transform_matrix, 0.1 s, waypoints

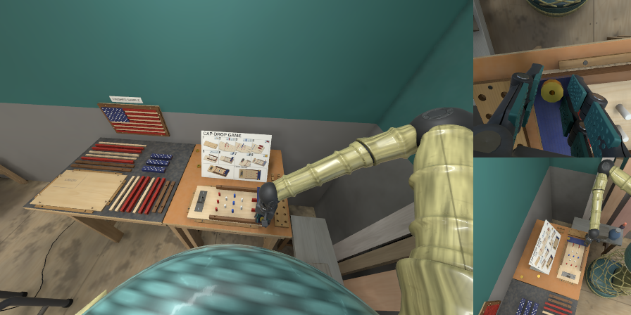R 461 -62 930, 0 0 -100, 35 94 0, 34. Base. Camera 130 12 1684, 69 11 -72, 16 -99 0
matrix: -0.936 0.351 0.001 0.461 0.351 0.936 0.000 -0.062 -0.001 0.000 -1.000 0.930; gripper: 0.034
base: 0.000 0.000 0.000

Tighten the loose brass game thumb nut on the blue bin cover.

matrix: -0.994 -0.113 0.001 0.461 -0.113 0.994 0.001 -0.062 -0.001 0.001 -1.000 0.930
